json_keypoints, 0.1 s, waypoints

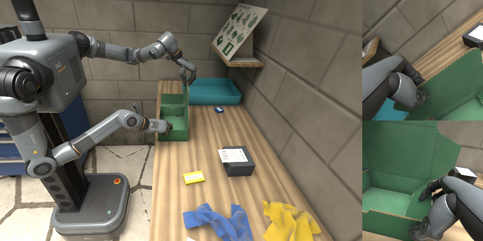R 513 -26 68, 22 49 -84, 97 -13 18, 39, tips 17 7 124, 27 81 124, 6 44 71, -13 41 63. L 631 110 269, 0 -1 -100, -100 1 0, 0, tips 17 -38 123, 24 -51 125, 6 -52 124, -13 -51 121. Base. Camera 532 -744 662, 8 80 -59, 100 -6 5
{"right": {"points": [486.1, -84.3, 169.4, 483.9, -21.7, 62.9, 541.6, -29.6, 73.5], "thumb": [16.9, 6.7, 123.7], "index": [26.7, 80.9, 124.5], "middle": [5.6, 43.8, 70.5], "ring": [-13.3, 41.1, 62.8]}, "left": {"points": [630.8, 112.1, 388.9, 620.8, 110.4, 268.9, 640.8, 110.2, 268.9], "thumb": [17.3, -37.6, 123.1], "index": [23.8, -50.5, 124.9], "middle": [5.6, -51.8, 123.8], "ring": [-12.9, -51.0, 121.0]}, "base": [0.0, 0.0, 0.000]}

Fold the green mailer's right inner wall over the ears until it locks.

{"right": {"points": [500.0, -85.2, 172.5, 486.1, -26.5, 64.9, 543.2, -31.9, 70.0], "thumb": [16.9, 8.1, 123.7], "index": [26.7, 80.3, 124.6], "middle": [5.6, 43.9, 72.3], "ring": [-13.3, 41.0, 64.2]}, "left": {"points": [633.5, 112.3, 383.4, 622.4, 111.0, 263.5, 642.4, 110.8, 263.3], "thumb": [23.8, -71.6, 105.1], "index": [21.8, -29.1, 114.0], "middle": [5.6, -48.6, 122.5], "ring": [-11.9, -43.2, 117.1]}, "base": [-0.1, 0.0, 0.000]}
